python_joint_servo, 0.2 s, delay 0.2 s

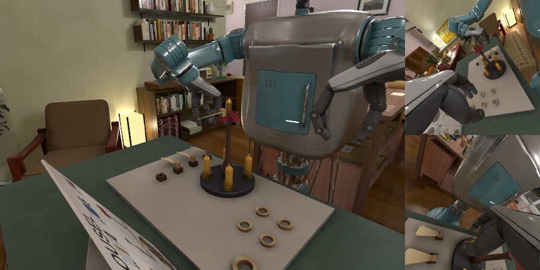R joints 76 32 -66 104 111 -101 -81, 366 -112 163, 4 1 -100, -90 43 -3, 18, tips 15 24 125, 15 70 126, 6 44 74. L joints 112 80 -95 121 113 -63 -27, 404 270 234, 0 0 -100, -42 91 0, 36, tips 15 -21 124, 24 -72 125, 7 -72 125. Torso joints 300. Base. Camera 842 392 382, -63 -69 -36, -74 68 -2
right.servo_j([1.332, 0.562, -1.148, 1.810, 1.939, -1.767, -1.415])
right.gripper.move(0.018)
right.move_thumb(0.015, 0.024, 0.125)
right.move_index(0.015, 0.070, 0.126)
right.move_middle(0.006, 0.044, 0.074)
left.servo_j([1.951, 1.394, -1.663, 2.109, 1.964, -1.091, -0.469])
left.gripper.move(0.036)
left.move_thumb(0.015, -0.021, 0.124)
left.move_index(0.024, -0.072, 0.125)
left.move_middle(0.007, -0.072, 0.125)
torso.move(0.300)
base.move(0.000, 0.000, 0.000)

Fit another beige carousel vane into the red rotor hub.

right.servo_j([1.286, 0.600, -1.350, 1.841, 1.837, -1.762, -1.778])
right.move_thumb(0.016, 0.024, 0.125)
right.move_index(0.015, 0.071, 0.126)
left.servo_j([1.952, 1.393, -1.662, 2.109, 1.965, -1.093, -0.469])
left.gripper.move(0.037)
left.move_index(0.024, -0.072, 0.126)
